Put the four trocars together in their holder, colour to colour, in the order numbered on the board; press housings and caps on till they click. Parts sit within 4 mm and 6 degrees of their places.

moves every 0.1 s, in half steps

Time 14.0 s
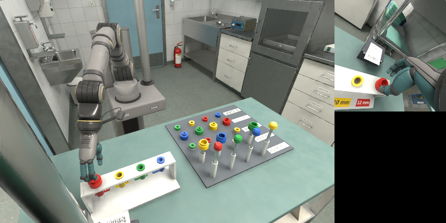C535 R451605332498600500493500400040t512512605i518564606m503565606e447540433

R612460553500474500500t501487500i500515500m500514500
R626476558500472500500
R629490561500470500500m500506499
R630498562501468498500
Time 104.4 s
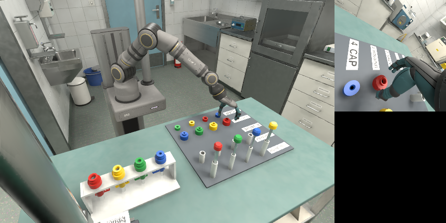C535 R573635427500600500592500461064t513501605i518577605m504578605e484545450

R500550497t500511500i500489500m500489500
R500556497t500512500i500488500m500488500
R500538497t500511500i500488500m500488500
Rt500510500i500490500m500489500
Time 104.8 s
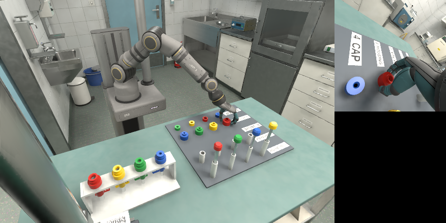C535 R573643427500600500592500461037t513514605i518563606m504563605e488549451

Rt500508500i500495500m500495500
Rt500499500i500499500m500500499
Rt500504499i500496499m500499499
R497502498t501510498i499493498m500497499
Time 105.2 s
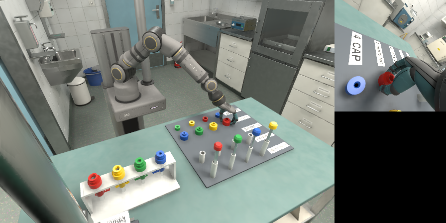C535 R573644427500600500592500461034t512515605i518560605m504561605e488549451

Rt501513497i499492498m500496499
R495488496
R492468494500502500500t501513497i500490498m500494499
R481446479500506500500
